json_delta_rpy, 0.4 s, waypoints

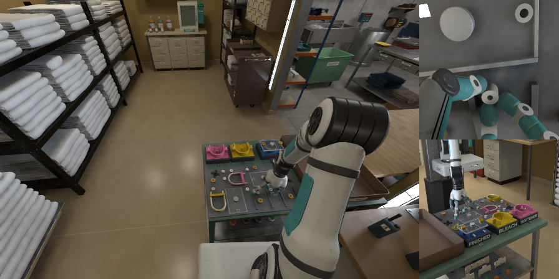R 457 -153 877, 0 1 -100, -84 -55 0, 18, tips 0 -18 146, 112 -37 129, 10 14 147, -10 13 147, -111 -36 131. Base. Camera 25 184 1674, 72 -2 -70, -2 -100 0

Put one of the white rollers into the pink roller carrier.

{"arm": {"position": {"x": -0.3, "y": 0.0, "z": 0.0}, "rotation": {"roll": 0.0, "pitch": -0.1, "yaw": 0.0}, "grip": 0.07, "thumb": {"thumb_x": 0.0, "thumb_y": 4.1, "thumb_z": 0.0}, "index": {"index_x": -1.0, "index_y": 0.4, "index_z": 1.0}, "middle": {"middle_x": -2.0, "middle_y": -2.5, "middle_z": -0.5}, "ring": {"ring_x": 2.6, "ring_y": -3.5, "ring_z": -0.9}, "little": {"little_x": -1.4, "little_y": -0.6, "little_z": -1.4}}, "base": {"forward": 0.1, "left": 0.1, "turn_left": 0.0}}
